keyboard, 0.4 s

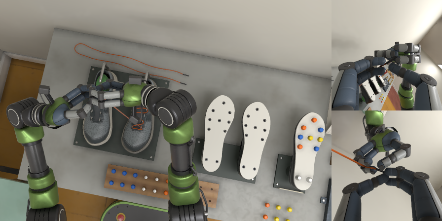R -207 933 175, -100 3 6, -6 -80 -59, 0, tips 0 -4 130, 12 4 132, -12 3 131. L -194 961 169, 92 -11 37, 18 -73 -66, 5, tips 0 12 130, 12 -11 131, -12 -10 131. Base. Camera 1452, -1 99 13, 100 1 0

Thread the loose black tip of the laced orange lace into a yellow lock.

L> x5 thumb 0 -7 0 index 0 9 0 middle 0 7 0
